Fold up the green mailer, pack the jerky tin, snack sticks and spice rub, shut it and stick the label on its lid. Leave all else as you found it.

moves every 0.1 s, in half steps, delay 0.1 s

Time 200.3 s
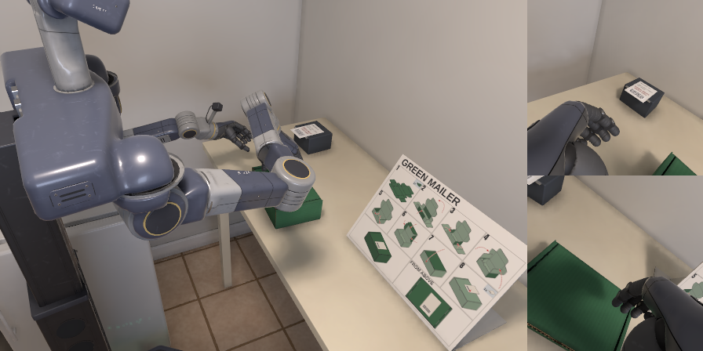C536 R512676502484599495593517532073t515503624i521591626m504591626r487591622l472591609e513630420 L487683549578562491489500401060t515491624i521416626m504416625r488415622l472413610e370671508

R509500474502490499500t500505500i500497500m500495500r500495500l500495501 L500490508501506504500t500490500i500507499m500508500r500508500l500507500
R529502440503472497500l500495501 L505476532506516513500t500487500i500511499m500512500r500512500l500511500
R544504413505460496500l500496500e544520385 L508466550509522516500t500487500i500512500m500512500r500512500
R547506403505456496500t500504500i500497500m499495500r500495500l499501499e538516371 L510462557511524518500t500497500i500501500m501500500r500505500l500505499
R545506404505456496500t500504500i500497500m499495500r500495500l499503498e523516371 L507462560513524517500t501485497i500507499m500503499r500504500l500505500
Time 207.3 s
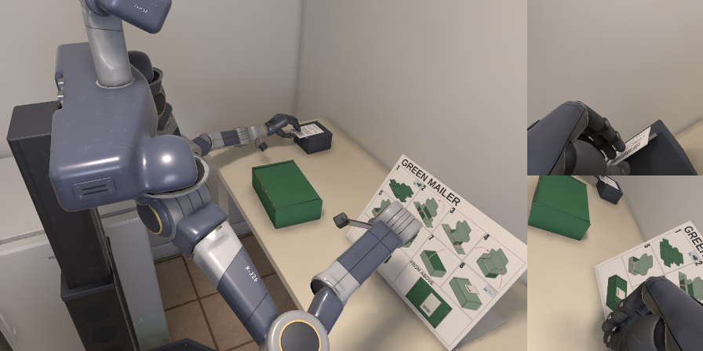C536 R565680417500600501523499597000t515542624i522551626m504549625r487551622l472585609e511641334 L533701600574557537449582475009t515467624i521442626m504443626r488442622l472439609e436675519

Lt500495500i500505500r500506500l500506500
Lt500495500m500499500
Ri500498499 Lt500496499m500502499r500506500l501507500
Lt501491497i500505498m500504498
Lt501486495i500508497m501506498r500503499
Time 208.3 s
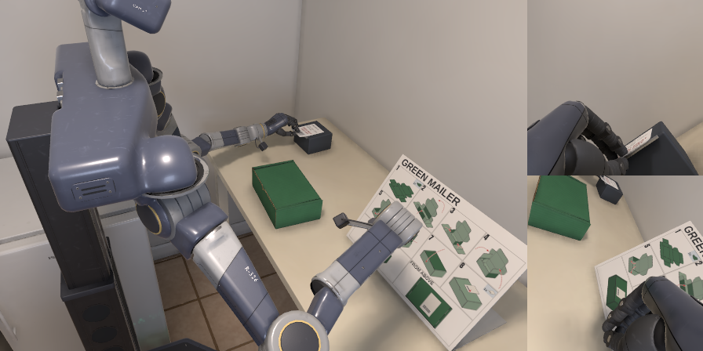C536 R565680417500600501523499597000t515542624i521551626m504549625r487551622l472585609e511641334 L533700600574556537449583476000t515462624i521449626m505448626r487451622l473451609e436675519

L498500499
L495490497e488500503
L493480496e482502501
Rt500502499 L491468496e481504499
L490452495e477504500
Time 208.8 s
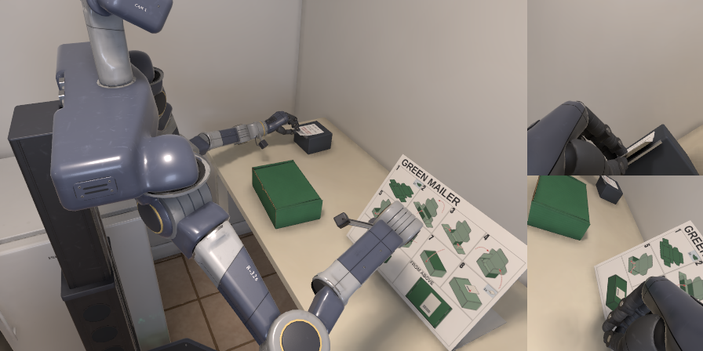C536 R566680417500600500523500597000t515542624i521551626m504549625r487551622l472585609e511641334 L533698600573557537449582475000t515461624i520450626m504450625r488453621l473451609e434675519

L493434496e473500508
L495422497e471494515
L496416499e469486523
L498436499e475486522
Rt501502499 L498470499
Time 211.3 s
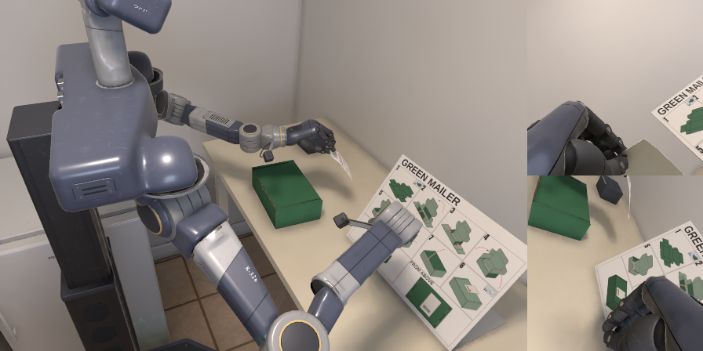C536 R565680417500600501523499597000t514542624i521551626m504549625r487551622l472585609e511641334 L550658498582558501442582499000t516461624i522450626m504450625r488452621l473451609e427650544

L515500377499516498500
L515502377499518498500
L515504377500518500500
L513504378500518500500
L513504378499518498500
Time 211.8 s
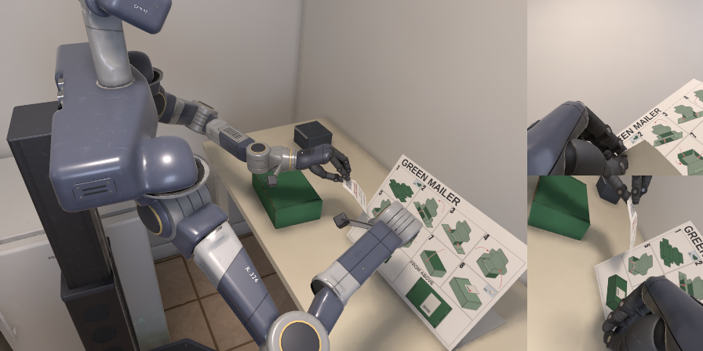C536 R565680417500600501523499597000t514541624i521551626m504549625r487551622l472585609e511641334 L555659464581558488443582508000t516461624i521450625m503450624r488452621l473451609e449653537

L515504377499518498500
L513504386500518500500t501491497i499507497
L505502430500512500500t501490497m501503499
Lt501489496i499508496r500501499
Lt501491497i499507497
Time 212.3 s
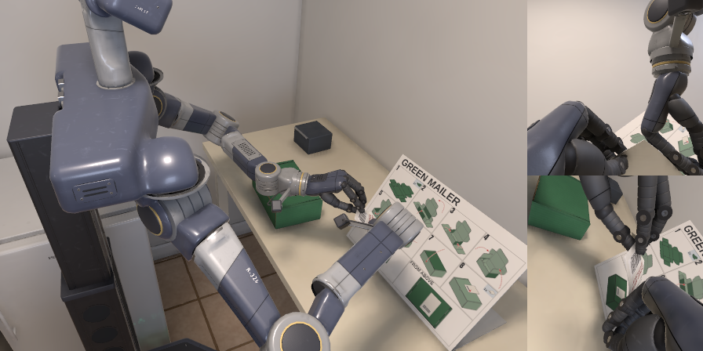C536 R566680416500600501523499597000t515541624i521551626m504549625r487551622l472585609e511641334 L559660437579558477445582516000t516461624i522450625m504450625r488452621l473451609e466655523

L495498505t500494498i499506497
Lr500499500
hold
hold
hold
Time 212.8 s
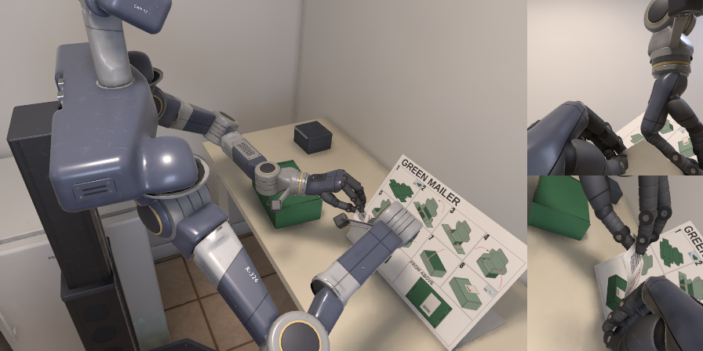C536 R566680417500600501523499597000t515541624i521551626m504549625r487551622l472585609e511641334 L559660437579557477445582516000t516461624i521450625m504450625r488452621l473451609e466655523

hold
L497498503
hold
hold
B500500503
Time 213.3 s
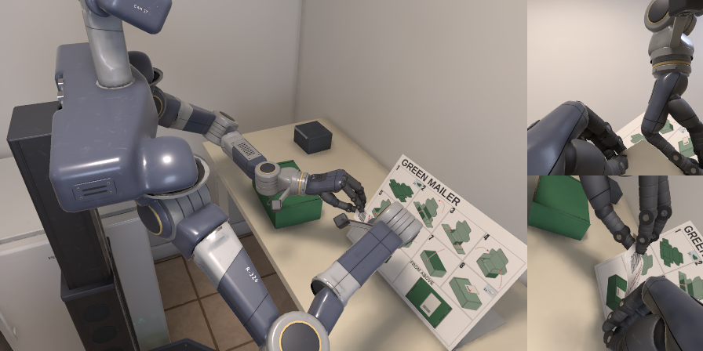C536 R565680417500600501523499597000t515541624i521551626m504549625r487551622l472585609e511642334 L559660437579557477445582516000t516461624i521450625m504450625r488452621l473451609e466655523

B499500512
B497500526
L497498503 B494500539
B493501550
B492501560
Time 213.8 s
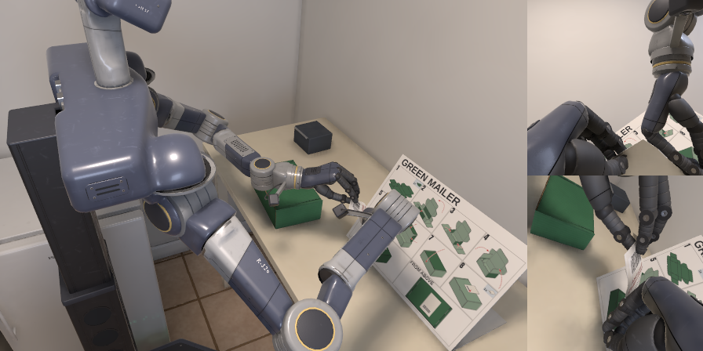C536 R564680429500600501514499599000t514541624i521551626m504549625r487551622l472585609e516642340 L556661449580557484444582511000t516461624i521450625m504450625r488452621l473451609e458655525

B491501567
B490500572
B490500574
B490500574
B490500571
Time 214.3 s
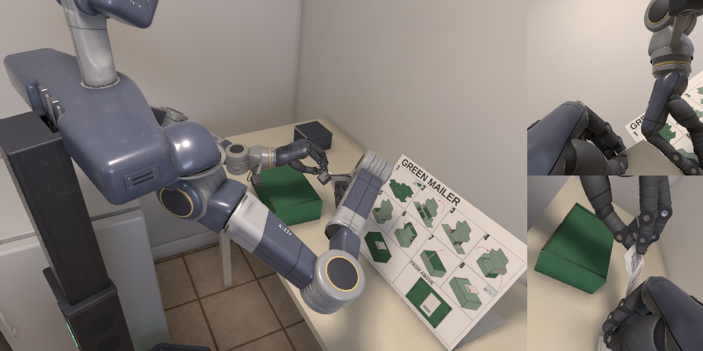C536 R553680464500600501488499599000t514541624i521551626m504549625r487551622l472585609e529641365 L539660481582557506443582496000t516461624i521450625m504450625r488452621l473451609e426655529

B491500565
B493501557
B494501547
B495500536
B497500523
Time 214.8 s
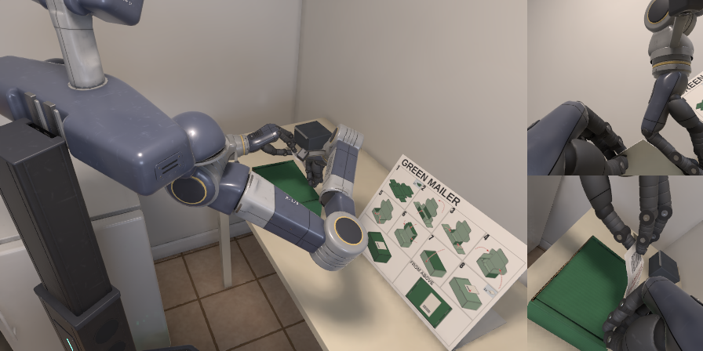C536 R537680490500600500466500594000t515541624i521551626m504549625r487551622l472585609e536641389 L520660503579557524445582483000t516461624i521450625m504450625r488452621l473451609e398655525

hold
hold
hold
hold
hold
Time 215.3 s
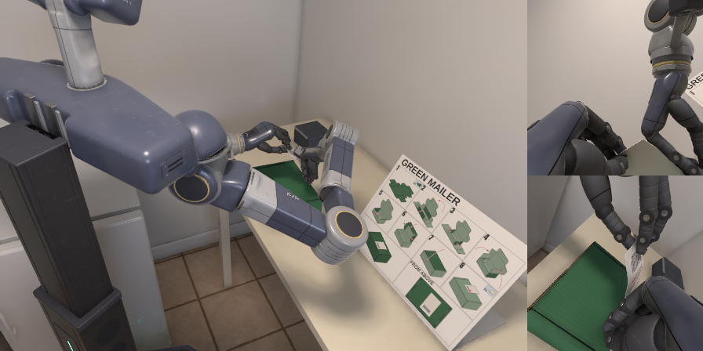C536 R535680492500600500464499593000t515541624i521551626m504549625r487551622l472585609e536641394 L518660506578557526446582482000t516461624i521450625m504450625r488452621l473451609e393655524

hold
R502498491 L495514512
R508500483 L495530524
R511502480 L500540523
R511504480500502500500 L506544513
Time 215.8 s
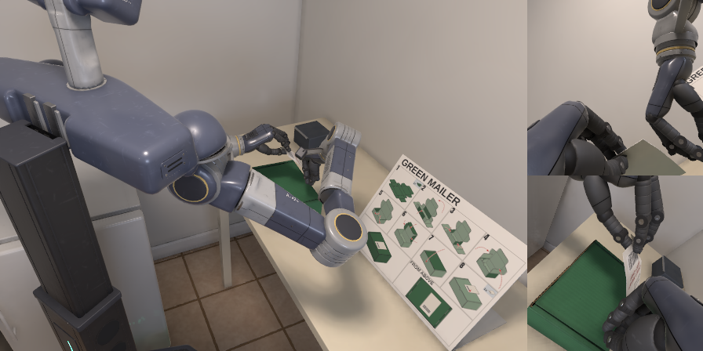C536 R536680490500600501464499593000t515541624i521551626m504549625r487551622l472585609e536642392 L517665509578557526446582482000t516461624i521450625m504450625r488452621l473451609e391657523

R510508483500504500500 L510550505500498500500
R506510486499506498500 L510548505
R502506491499506498500 L503528503
R499502496
Lm500504498r500499500
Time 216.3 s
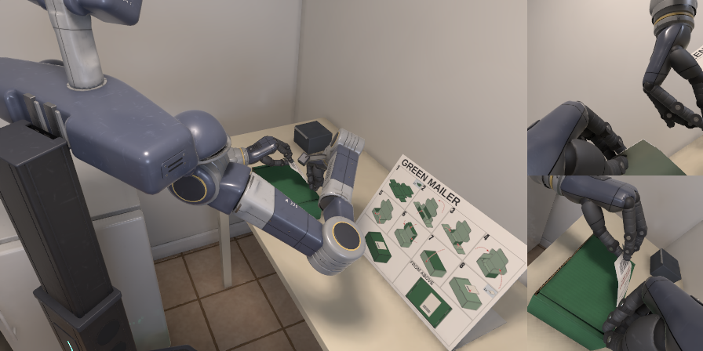C536 R539682487500600500468500595000t515541624i521551626m504549625r487551622l472585609e534643388 L520675511577557526446582482000t516461624i521450625m504450625r488452621l473451609e391662518

hold
hold
hold
hold
R496496501
hold
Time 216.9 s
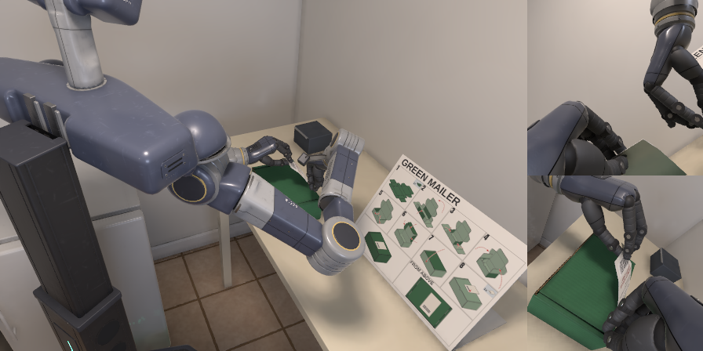C536 R539682487500600500468500595000t515541624i521551626m504549625r487551622l472585609e534644388 L520675511577557526446582482000t516461624i521450625m504450625r488451621l473451609e391662518

hold
hold
R487502518 L493522498
R474504539 L489544497500502500500e492516488
R468506547 L482544497e487514489
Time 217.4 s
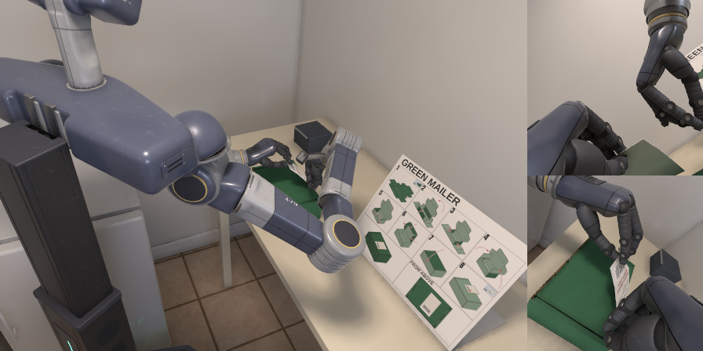C536 R537683490500600500468500595000t515541624i521551626m504549625r487551622l472585609e535643390 L519679510577558526445582482000t516461624i521450625m504450625r488451621l473451609e391663517

R468506547 L478532496e485512490
R467504545 L477526494e485512490
R469504544 L479526491e485510490
R470504546 L479526491m501505497r500499500e485508492
R470506546 L479526493e488506493
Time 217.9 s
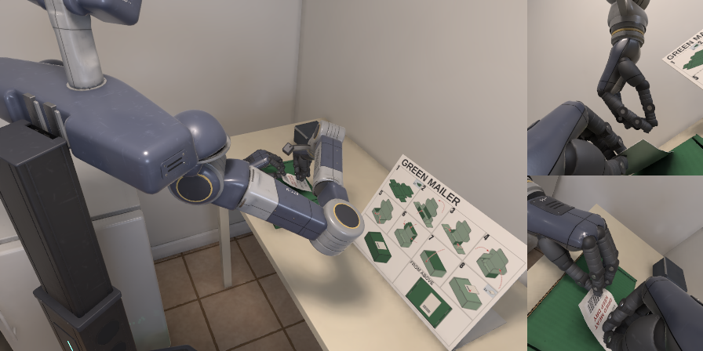C536 R529684502500600500468500595000t515541624i521551626m504549625r487551622l472585609e536643401 L514688509578557526445582482000t516461624i521450625m504450625r488451621l473451609e386667514

R470508542 L482526495e490506495
R475514536500502500500 L484524496e493506496
R482524524 L489514497e497502497
R489532512
R494536502 L498500499
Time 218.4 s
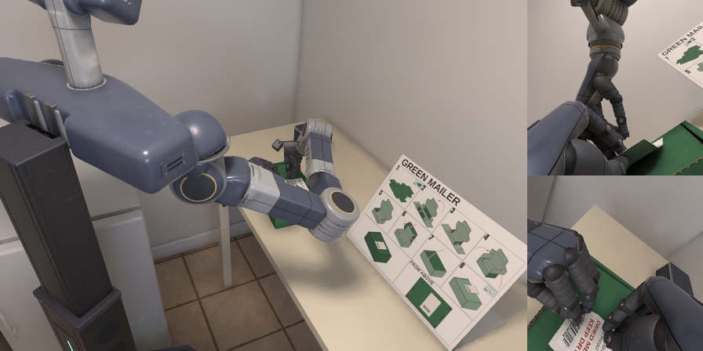C536 R524689512500600500469500595000t515541624i521551626m504549625r487551622l472585609e536644411 L511693508578557526445582482000t516461624i521450625m505450624r488450621l473451609e384669513

R498538499e494514502
R499536498
R498534499 Lt500495499i499505499m500503499r500499500
R498520499t501503499 Lt500498500i500502500m500501500r500499500
Rt502509497i499494498m501498499l500499500 Lt500499499i500498500m500499500l500499500
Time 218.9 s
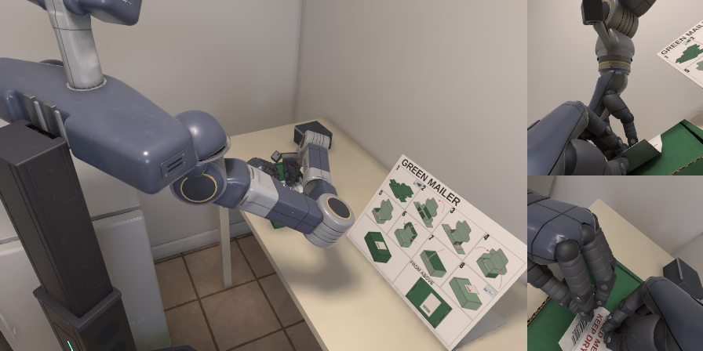C536 R523698513500600500469499595000t514541624i521550625m504549625r487551622l472585609e534648411 L511694508577558526445582482000t516463625i521451625m505450625r488450621l473451609e384669512

Rt503524489i498486494m501494496l500498500 Lt500500499i501494501m500497500r500498500l500497500
Rt506537479i498479489m501491494l500498500 Lt500501499i500494500m500496500r500497500l500496500
R499508498t507537478i499478488m501491494l500497500 Lt500501499i501492500m500495500r500495500l500495500
Lt500503499i500490500m500492500r500492501l500490500
Rt507533479l500498500 Li500492500r500493501l500492500
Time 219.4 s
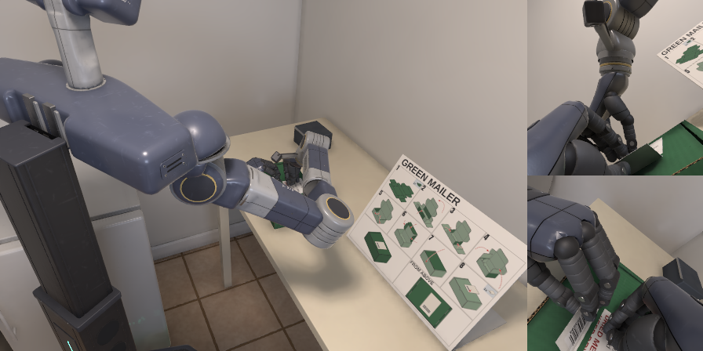C536 R524698513500600501469499595000t514545622i520550625m506549624r487551622l472582609e534648411 L511694508578558526445582482007t516468625i522446625m505446625r488446621l473446609e384669512

Rt506534479l500497500 Lt500502499r500495501l500494500
Lm500498501l500496500
Rl500497500 Lt499500500r500499500
Rl500497500
Rt505530482i498480490m497491496 L495498497t499499500
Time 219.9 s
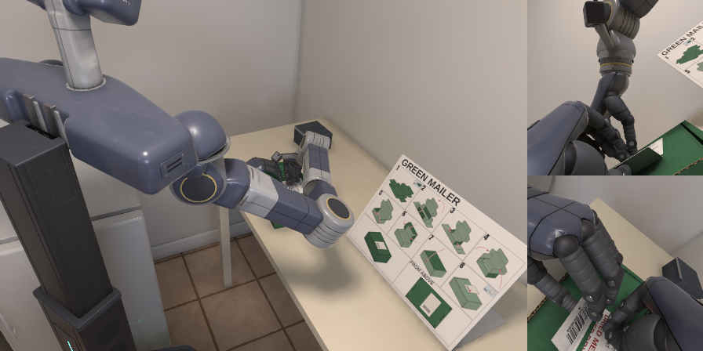C536 R524698513500600501469499595000t515545623i521551625m508549624r487551622l472578609e534648411 L511694508578557526445582482017t515471624i521440625m505440625r488439622l473437609e384669513

Rt503523487i499485493m496494497l500498500 L489496497t500498500
Rt502514492i500490496m497497499 L479492493
Rt502505496i501495498m499499500 L474488491t500496500
Rt502497500i503500500m500502501 L473486491t500495499
Rt500496500 L475482493t500494499
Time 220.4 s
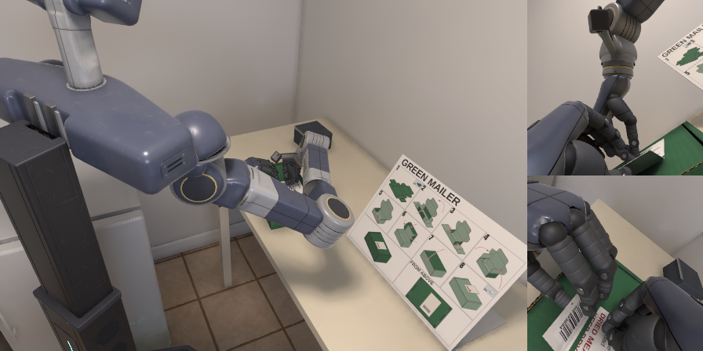C536 R523698513500600501468499595000t514544621i522550625m503549624r487551622l472576609e534648411 L508693507578557526445582482019t515473625i521440625m505440626r488439622l473437609e381669512

Ri500502501m500503502 L479476493t500493498
L483472492
L486466496t500491498e488492508
L488464495t501489498e491490511
Rm500502501 L488464495t501488497
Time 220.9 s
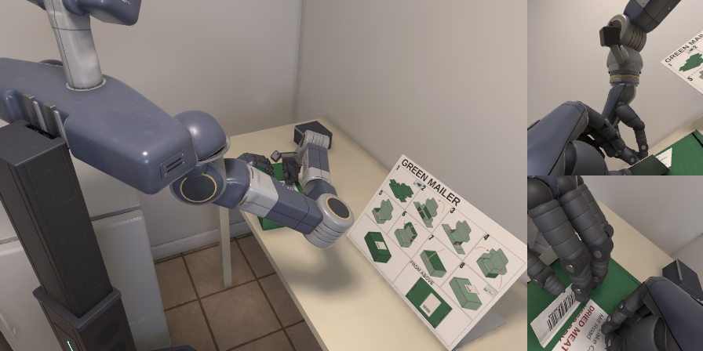C536 R523697513499600501469499595000t513540622i522548625m504549625r487551622l472576609e534648411 L504687506578558526445582482022t514476626i521440625m505440626r488439622l473437609e376669512

L489474497t501486496
L491484498
Rm500501501 Lt500499500
Ri500502501 Lt500503502
Rm500500501 L502500499
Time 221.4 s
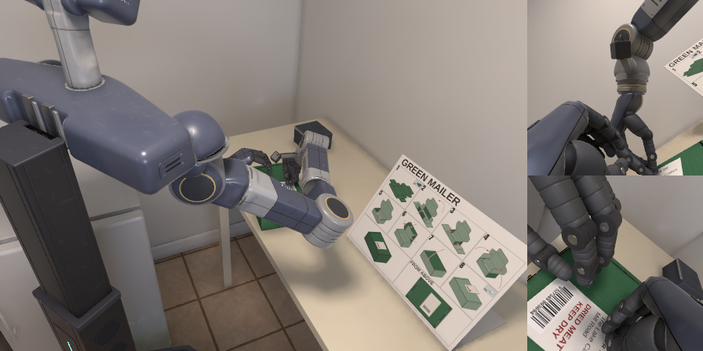C536 R523698513500600501469499595000t513540622i522549625m504550625r487551622l472576609e534648411 L503683505578557526446582482010t515464623i521440625m505440626r488439622l473437609e375668513

Rt501502500i500502500 Lt500502501
R494508493498504501500i500501500 L488496501
R480506487498510501500 L464492504500502500500
R466504483498512501500m500500501 L447490505
R453502482m500501501 L443490506500504500500
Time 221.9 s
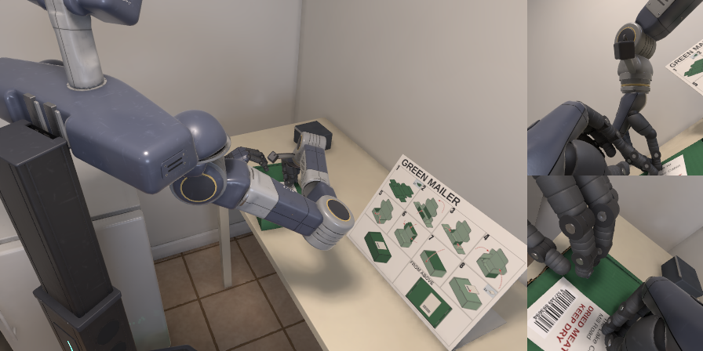C536 R521698512500600501473499596000t513540622i522548625m504548624r487551622l472576609e534648410 L498683506578557525445582482013t515467624i521440625m505440626r488439622l473437609e371667514

R449502483t503517494i499494497m500497499l500499500 L443490506e449472512
R451502487t505531485i498486493m501493496l500498500 L444490508500504500500
R453502488t507537479i498482490m501491494l500497500e498502499 L446490507500504500500
R452502487 L445490505500504500500
R452502485t508532481l500497500 L445490505500504500500
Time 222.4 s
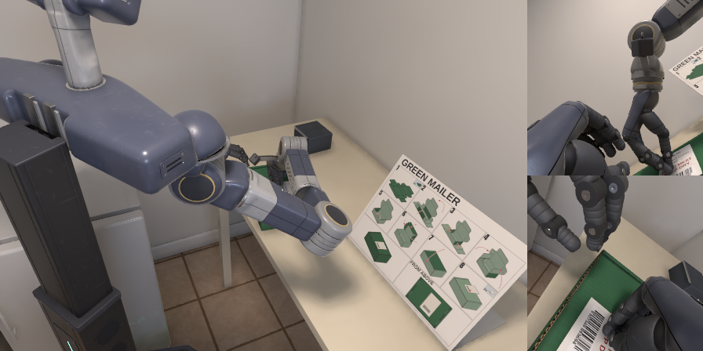C536 R509698508500600500475500597000t512546621i520548625m503549625r487551622l472574609e533650408 L483680508579557523445582484013t515467624i521440625m505440626r488439622l473437609e356660516

R452500485m503490495 L445490505500504500500
R463484488t508524488i499487494m503495498r500505501l500501500 L457492504500504500500
R482456495t503492503i502515504m500516504r499519504l500511500
R498432499t499453505i503544503m499542503r499542503l498527496 L496500499
R501424498t498440501i501551500m499548501r500544500l499527494e523460514
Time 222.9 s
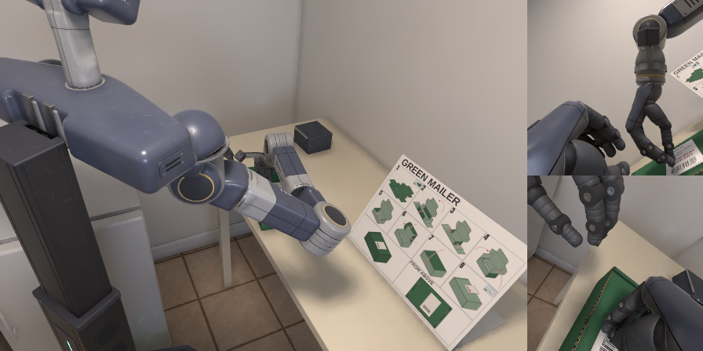C536 R500692506500600500475500597000t513547621i523554627m504558627r487562625l472578609e532651408 L473678509579557520445582486013t515467624i521440625m505440626r488439622l473437609e345651516

R499438496t501448499i500539498m500535499r501532497l501520493
R497470497i498523495m500519496r501515497
R498492499i498510497m500510497r501510497
Rm500506498r500506498
Rt501500500i499501500l500501500
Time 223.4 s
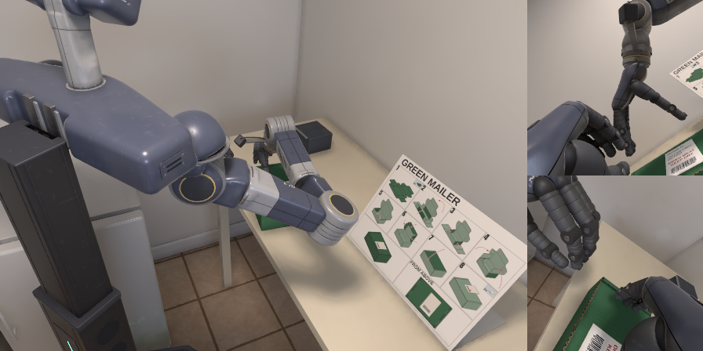C536 R500682506500600500475500597096t514488623i522606624m504605626r488604622l472603602e536645410 L473678509579557520444582486013t515467624i521440625m505440626r488439622l473437609e345652516

Rt501500500
hold
R501500498 L501500498
hold
hold
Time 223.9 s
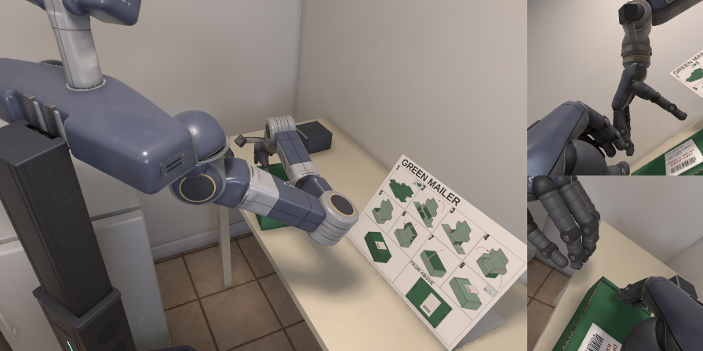C536 R501682506500600500475500597096t515488623i521604625m504606626r487607621l472604602e536645410 L473678509579557520444582486013t515467624i521440625m505440626r488439622l473437609e345652516

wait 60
R503468468 L490474532t500507500i500493500m499493500r500493500l500493500
R508436435 L483450565t500515500i500485500m499485500r500490500l500486500e477444521
R513424423 L478440575t500522500i500477500m500483500r500477500l499479500e476430524
R513424423 L477440573t500526500i500474500m500474500r500473500l499478499e476432519
R511424424 L480442574t500528500i500473500m500478501r500476501l500478496e480434516
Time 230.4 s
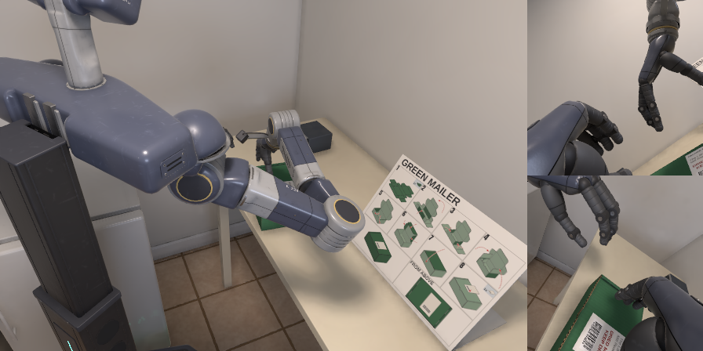C536 R503672496500600500475500597096t515488623i521604625m504607626r487607621l472604602e537641400 L471670520579557520444582486038t515480624i521426625m504427626r488428622l473424610e341642520

R511424424 L480442576t501522499i500479499m500473499r500478500l501483494e484430515
R512426426 L478442577t500515498m500482499l500488494e490422515
R511430430 L481446570t500507498i500494499r500490499l499492496e494422514
R506456455 L487466541r500495499e503450510
R501484483 L495488512l500499499
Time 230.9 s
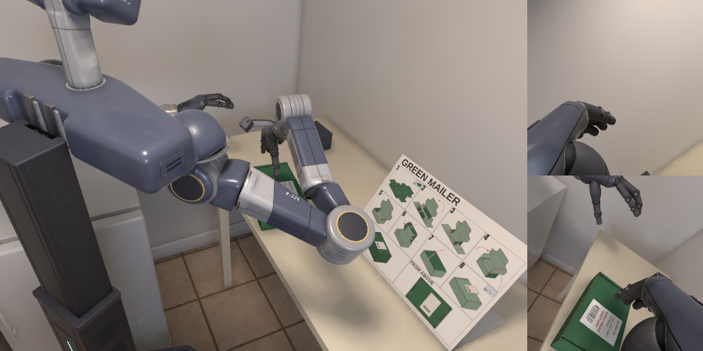C536 R506652476500600501475499597096t515488623i521604625m504607626r487607621l472604602e537633384 L465655541579558520444582486096t515511623i521396625m504394625r488396622l472397603e337622524

Ll501500500
hold
hold
hold
L497498497
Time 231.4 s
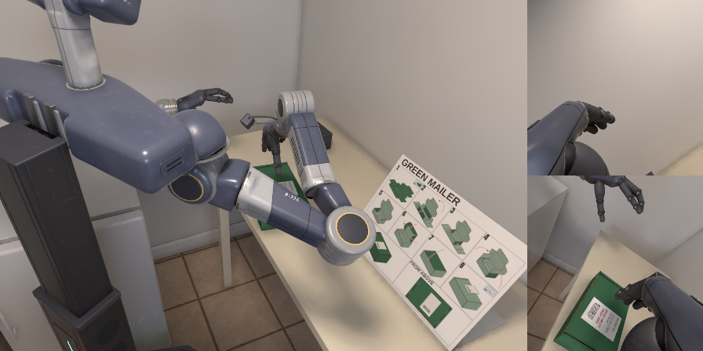C536 R506650474500600500475500597096t515488623i521604625m504607626r487607621l472604602e537632383 L465654543579557520444582486096t515512623i522394624m504394625r488393622l472395602e337619524

R497498497 L497498497
R499498496
hold
hold
R498498499
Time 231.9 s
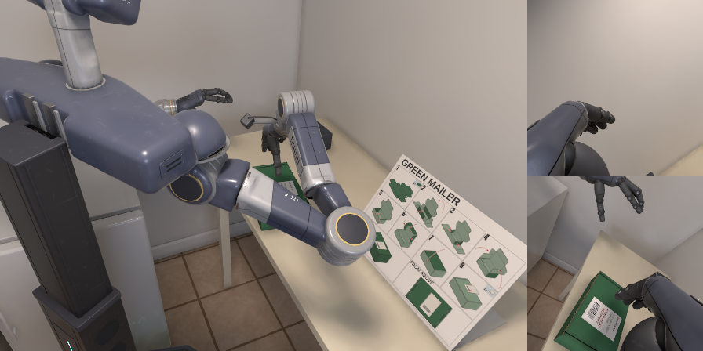C536 R506650474500600500475500597096t515488623i521604625m504607626r487607621l472604602e537632383 L464653543579557520444582486096t515512623i522394624m504394625r488393622l472396602e337619524

hold
hold
hold
hold
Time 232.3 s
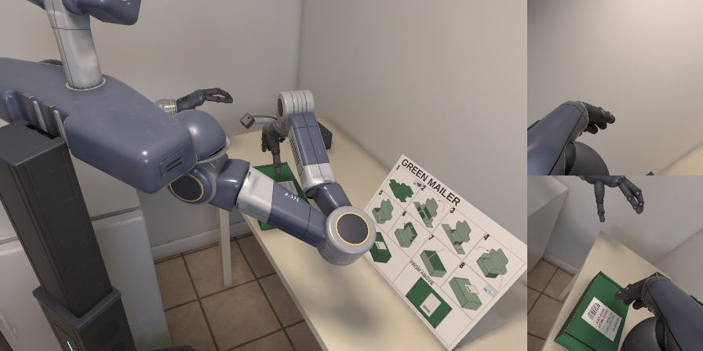C536 R506650474500600500475500597096t515488623i521604625m504607626r487607621l472604602e537632383 L464653543579557520444582486096t515512623i522394624m504394625r488393622l472396602e337619524

hold
hold
hold
hold
hold
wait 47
done
